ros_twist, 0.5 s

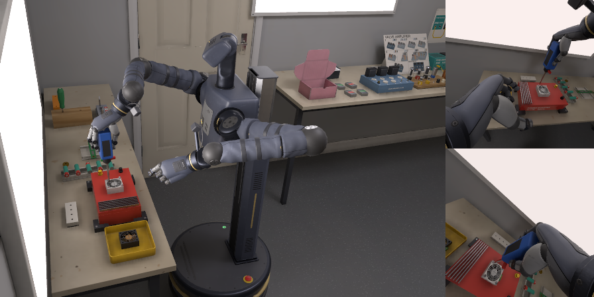R 542 184 273, 5 0 -100, 99 16 5, 35, tips 17 17 124, 18 67 126, 4 68 127, -12 53 120, -28 60 109. L 360 318 237, 18 -69 -69, -97 -26 0, 50, tips 15 -2 124, 15 -91 125, 6 -43 74, -10 -40 66, -21 -39 60. Camera 575 1500 1041, -29 -81 -51, -95 30 7

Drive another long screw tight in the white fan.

right_twist: {linear: {x: -0.001, y: 0.006, z: -0.015}, angular: {x: 0.00, y: -0.01, z: -0.05}}
right_gripper: {position: 0.021}
right_thumb: {thumb_x: 0.000, thumb_y: 0.000, thumb_z: 0.000}
right_index: {index_x: 0.000, index_y: 0.000, index_z: 0.000}
right_middle: {middle_x: 0.000, middle_y: 0.000, middle_z: 0.000}
right_ring: {ring_x: 0.000, ring_y: 0.000, ring_z: 0.000}
right_little: {little_x: 0.000, little_y: 0.000, little_z: 0.000}
left_twist: {linear: {x: 0.000, y: 0.000, z: 0.000}, angular: {x: 0.00, y: 0.00, z: 0.00}}
left_gripper: {position: 0.050}
left_thumb: {thumb_x: 0.000, thumb_y: 0.000, thumb_z: 0.000}
left_index: {index_x: 0.000, index_y: 0.000, index_z: 0.000}
left_middle: {middle_x: 0.000, middle_y: 0.000, middle_z: 0.000}
left_ring: {ring_x: 0.000, ring_y: 0.000, ring_z: 0.000}
left_little: {little_x: 0.000, little_y: 0.000, little_z: 0.000}
